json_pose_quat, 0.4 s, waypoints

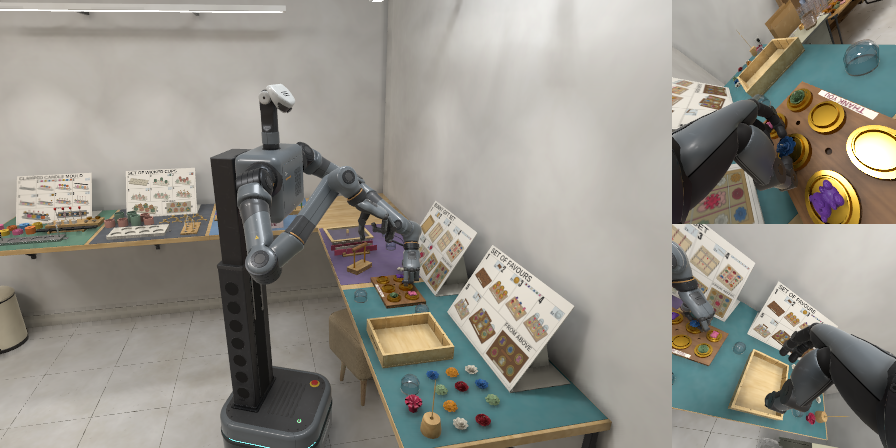R 469 -190 352, -1 -1 -100, 98 21 -1, 63, tips 17 7 124, 27 86 125, 6 86 125, -13 40 66. L 563 103 36, 0 -1 -100, -19 98 -1, 17, tips 17 -22 108, 26 -66 109, 6 -44 72, -13 -40 64. Base. Camera 652 -1449 871, -23 91 -35, 97 24 -1
{"right": {"position": [0.469, -0.190, 0.352], "rotation": [0.002, 0.630, 0.776, -0.007], "gripper": 0.063, "thumb": [0.017, 0.007, 0.124], "index": [0.027, 0.086, 0.125], "middle": [0.006, 0.086, 0.125], "ring": [-0.013, 0.040, 0.066]}, "left": {"position": [0.563, 0.103, 0.036], "rotation": [0.002, -0.093, 0.996, -0.005], "gripper": 0.017, "thumb": [0.017, -0.022, 0.108], "index": [0.026, -0.066, 0.109], "middle": [0.006, -0.044, 0.072], "ring": [-0.013, -0.040, 0.064]}, "base": [0.000, 0.000, 0.000]}

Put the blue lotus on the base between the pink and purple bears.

{"right": {"index": [0.027, 0.087, 0.125]}, "left": {"position": [0.564, 0.103, 0.028], "rotation": [0.002, -0.098, 0.995, -0.005], "gripper": 0.016, "thumb": [0.017, -0.022, 0.107], "index": [0.026, -0.065, 0.109]}}
